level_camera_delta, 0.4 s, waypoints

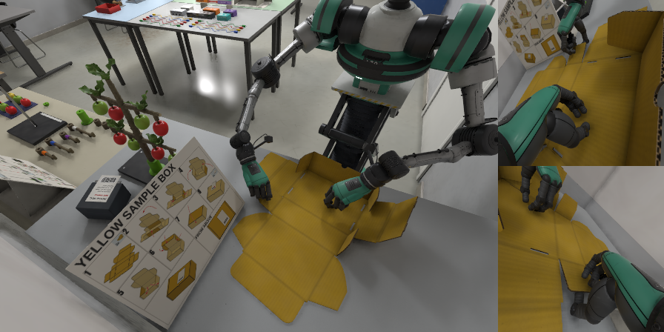R 11 712 474, 12 96 -27, 40 -29 -87, 14, tips 16 26 106, 17 67 108, 6 44 74, -10 40 66, -22 39 60. L 258 701 431, -2 100 -1, 99 2 10, 16, tips 16 -35 121, 23 -65 124, 6 -66 124, -10 -41 64, -21 -39 58. Base. Camera 1497, -5 75 66, 100 6 0

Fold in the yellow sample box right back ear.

R529471475506500501499t501500500i499500500m500500500l500500500 L504517500501500497514t498510502i500496501m500498501r500500499l500500500 B500500500
